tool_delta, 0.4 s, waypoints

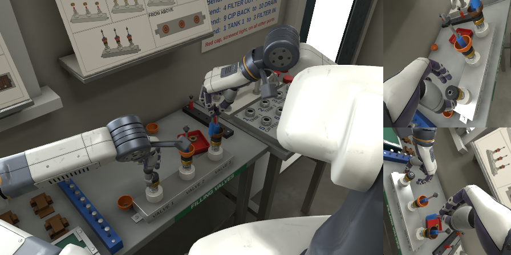R 57 431 627, -7 97 24, -99 -11 12, 0, tips 15 41 124, 24 51 125, 6 53 125, -10 42 60, -21 40 54. L -100 566 551, 0 100 0, -4 0 -100, 43, tips 12 -15 125, 24 -73 125, 6 -73 126, -10 -40 66, -21 -39 59. Base. Camera 1484, 0 61 79, 100 0 0

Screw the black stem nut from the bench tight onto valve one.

R500501500500500501500t501504499i499498499m500498499r500500499l500501499 L490476500500500500486t501487498i500500500m500500499r500500499l500500500 B500500500
